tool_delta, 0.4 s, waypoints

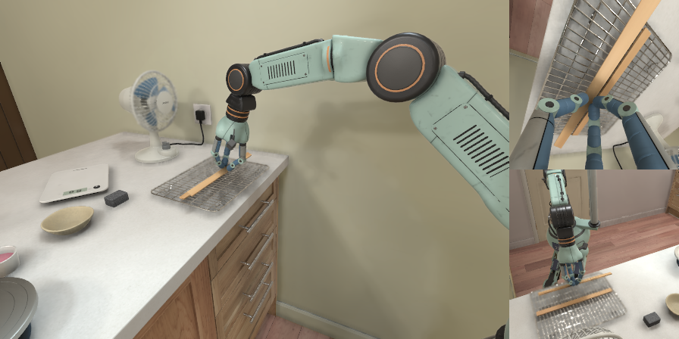R -95 310 729, -29 95 15, -83 -33 45, 5, tips 0 -18 146, 6 3 146, -6 3 146. Camera 387, -1 41 91, 100 2 0

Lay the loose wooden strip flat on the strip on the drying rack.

R494499501500499500495t500510495i488493492m512493492
